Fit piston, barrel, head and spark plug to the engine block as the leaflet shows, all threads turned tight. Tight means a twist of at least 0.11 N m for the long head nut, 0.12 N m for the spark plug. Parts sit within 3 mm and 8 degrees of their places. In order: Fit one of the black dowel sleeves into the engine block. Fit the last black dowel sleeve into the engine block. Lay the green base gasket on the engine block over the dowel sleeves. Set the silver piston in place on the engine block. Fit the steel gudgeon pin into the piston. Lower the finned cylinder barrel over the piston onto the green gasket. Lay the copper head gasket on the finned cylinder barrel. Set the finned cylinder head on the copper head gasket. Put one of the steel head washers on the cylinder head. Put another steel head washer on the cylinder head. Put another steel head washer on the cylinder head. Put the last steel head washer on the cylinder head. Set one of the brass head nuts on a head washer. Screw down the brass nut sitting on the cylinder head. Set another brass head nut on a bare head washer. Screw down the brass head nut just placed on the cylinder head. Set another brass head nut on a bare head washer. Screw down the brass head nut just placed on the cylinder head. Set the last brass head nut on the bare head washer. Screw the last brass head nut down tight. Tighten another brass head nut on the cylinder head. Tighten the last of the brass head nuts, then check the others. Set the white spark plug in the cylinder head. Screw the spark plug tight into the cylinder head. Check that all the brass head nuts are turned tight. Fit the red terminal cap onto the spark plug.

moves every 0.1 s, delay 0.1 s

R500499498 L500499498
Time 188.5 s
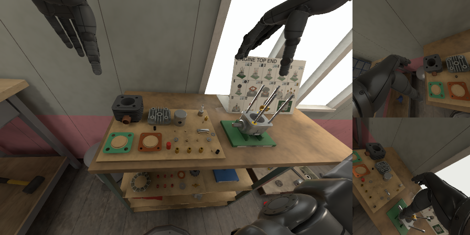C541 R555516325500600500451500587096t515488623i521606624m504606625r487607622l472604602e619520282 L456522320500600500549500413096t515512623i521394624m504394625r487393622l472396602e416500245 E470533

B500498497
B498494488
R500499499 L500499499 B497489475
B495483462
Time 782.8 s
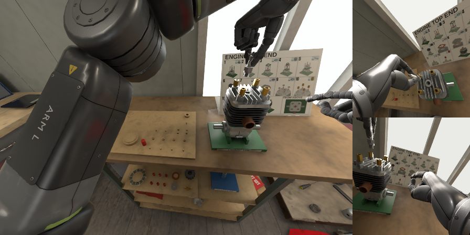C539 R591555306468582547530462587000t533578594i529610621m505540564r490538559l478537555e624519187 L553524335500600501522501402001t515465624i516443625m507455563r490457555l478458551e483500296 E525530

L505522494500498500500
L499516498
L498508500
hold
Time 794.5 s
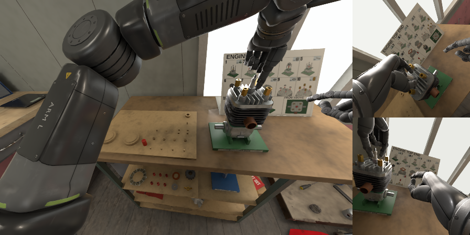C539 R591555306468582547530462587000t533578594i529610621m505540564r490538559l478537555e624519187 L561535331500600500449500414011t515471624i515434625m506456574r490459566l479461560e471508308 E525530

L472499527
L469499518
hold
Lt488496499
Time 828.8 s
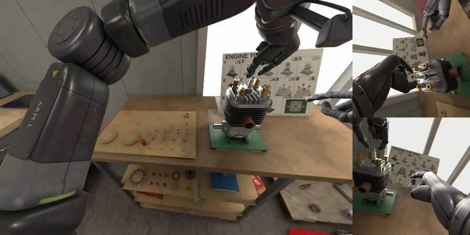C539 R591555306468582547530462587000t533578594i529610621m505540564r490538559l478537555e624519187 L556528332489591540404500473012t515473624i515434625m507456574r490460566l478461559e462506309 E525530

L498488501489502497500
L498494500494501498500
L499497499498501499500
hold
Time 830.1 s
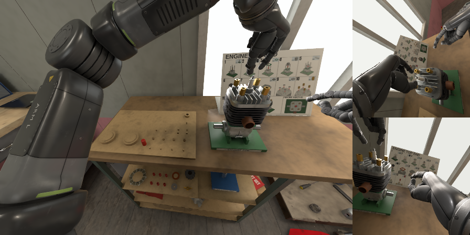C539 R591555306468582547530462587000t533578594i529610621m505540564r490538559l478537555e624519187 L554526331506598520412515454014t515474624i515433626m507456574r490460566l478461559e456508312 E525530

L493501497492484485500
L492500497493484485500
L492501497492484485500
L493501497492484485500
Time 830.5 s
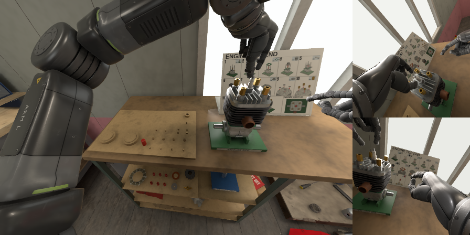C539 R591555305468582547530462587000t533578594i529610621m505540564r490538559l478537555e624519187 L553527330523596513430526434014t515474624i515433626m507456574r490460566l478461559e448509312 E525530

L493502497492484485500
L493502497492484485500
L493502497492484485500
L492501497492484485500e491501500
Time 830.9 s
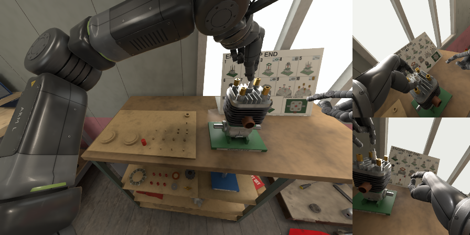C539 R591555306468582547530462587000t533578594i529610621m505540564r490538559l478537555e624519187 L551528328543590509455530416014t515474624i515433626m507456574r490460566l478461559e442511313 E525530

L493501496492484485500e492499499
L493501496492484485500
L493503496492483485500
L493503497492484485500
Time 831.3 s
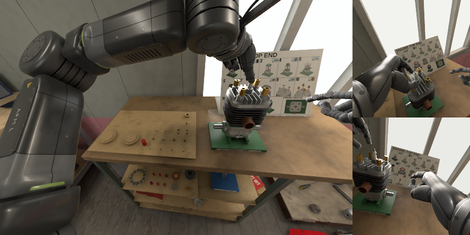C539 R592555306468582547530462587000t533578594i529610621m505540564r490538559l478537555e624519187 L549529328556582511478528407014t515474624i515433626m507456574r490460566l478461559e440511313 E525530

L493502496493484485500
L493502496492484485500
L494502495492484485500
L494503496492484485500
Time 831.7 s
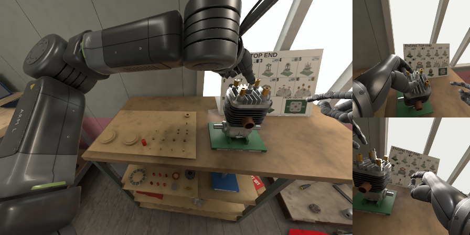C539 R592555306468582547530462587000t533578594i529610621m505540564r490538559l478537555e624519187 L547530326571568518508518402014t515474624i515433626m507456574r490460566l478461559e440513314 E525530

L495502496493484485500e509499500
L495502496493485486500e509497499
L495503496493486487500
L495508496495490491500
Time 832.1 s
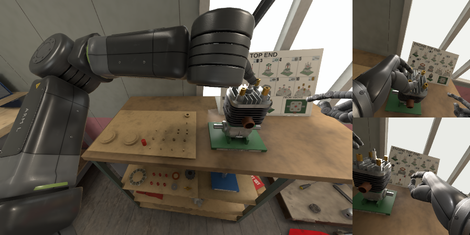C539 R592555306468582547530462587000t533578594i529610621m505540564r490538559l478537555e624519187 L546531325578557526528506404014t515474624i515433626m507456574r490460566l478461559e442513314 E525530

L497513498497494495500
L498510500
hold
L498500499
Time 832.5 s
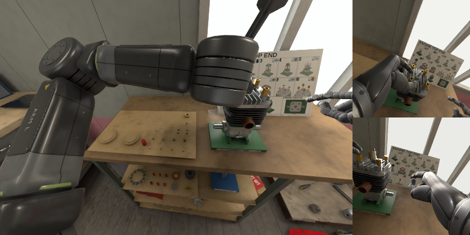C539 R592555306468582547530462587000t533578594i529610621m505540564r490538559l478537555e624519187 L546535325579553530536500407014t515474624i515433626m507456574r490460566l478461559e445514316 E525530

hold
hold
hold
L499505500
L498510500500501499500
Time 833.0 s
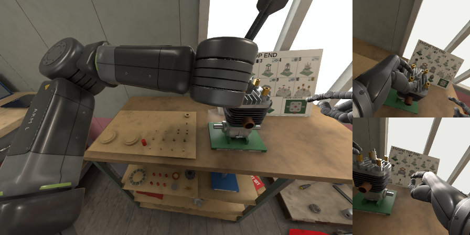C539 R592555306468582547530462587000t533578594i529610621m505540564r490538559l478537555e624519187 L546535325579553530536500407014t515474624i515433626m507456574r490460566l478461559e445515316 E525530

L498514499
L498512499
L499507499
hold
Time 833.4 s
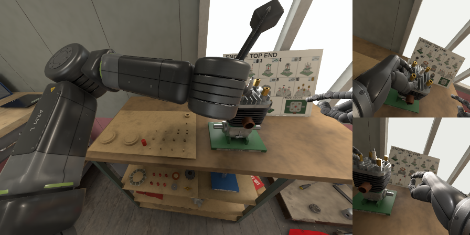C539 R592555306468582547530462587000t533578594i529610621m505540564r490538559l478537555e624519187 L545540325580553529535500406014t515474624i515433626m507456574r490460566l478461559e445517317 E525530

hold
hold
L497499501t500495500i500505500
hold
L497498501i500506500
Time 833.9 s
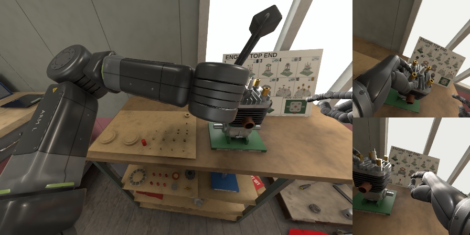C539 R592555306468582547530462587000t533578594i529610621m505540564r490538559l478537555e624519187 L545540325580553530535500406012t515473624i515434626m507456574r490460566l478461559e445518317 E525530

Lt501496500i501506500
Li501506500
L499499499t500496500i500503500
Lt500501500i500503499
